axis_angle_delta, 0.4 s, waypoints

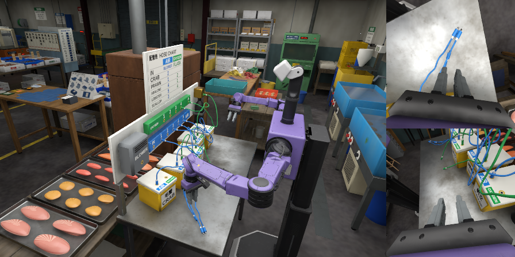R 427 -387 228, 7 76 -64, 100 -9 1, 28. L 415 423 123, -5 1 -100, 52 85 -2, 20. Base. Camera 103 1255 929, 32 -84 -43, -93 -37 3

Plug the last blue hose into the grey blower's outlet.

right position: 0.0 0.0 0.0
left position: -3.1 2.5 -4.4; rotation: 0.21 0.81 -0.55 36.9
base: 0.0 0.0 0.0
